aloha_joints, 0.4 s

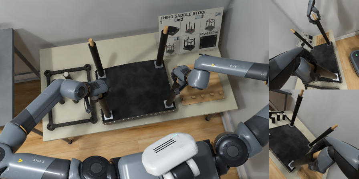R joints 103 88 -113 129 -113 46 -121, 442 -185 464, -11 -5 -99, 97 19 -12, 33, tips 17 22 124, 26 73 125, 6 71 125, -14 67 121. L joints 67 93 -84 118 -71 39 147, 440 184 463, -5 9 -99, -48 87 11, 33, tips 17 -21 124, 26 -69 125, 6 -72 125, -14 -68 121. Torso joints 686. Base. Camera 55 98 1550, 34 -6 -94, -19 -98 0
[1.165, 1.622, -1.459, 2.055, -1.242, 0.689, 2.562, 0.35, 0.017, -0.021, 0.124, 0.026, -0.069, 0.125, 0.006, -0.072, 0.125, -0.014, -0.068, 0.121, 1.792, 1.544, -1.974, 2.246, -1.974, 0.805, -2.106, 0.34, 0.017, 0.022, 0.124, 0.026, 0.073, 0.125, 0.006, 0.071, 0.125, -0.014, 0.067, 0.121, 0.686, 0.000, 0.000, 0.000]

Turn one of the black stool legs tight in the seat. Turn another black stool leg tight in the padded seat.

[1.175, 1.642, -1.465, 2.082, -1.302, 0.654, 2.692, 0.16, 0.018, -0.039, 0.119, 0.025, -0.061, 0.122, 0.006, -0.065, 0.123, -0.015, -0.066, 0.121, 1.781, 1.569, -1.985, 2.232, -1.922, 0.740, -2.235, 0.16, 0.019, 0.045, 0.117, 0.025, 0.055, 0.121, 0.006, 0.064, 0.122, -0.014, 0.064, 0.121, 0.686, 0.000, 0.000, 0.000]
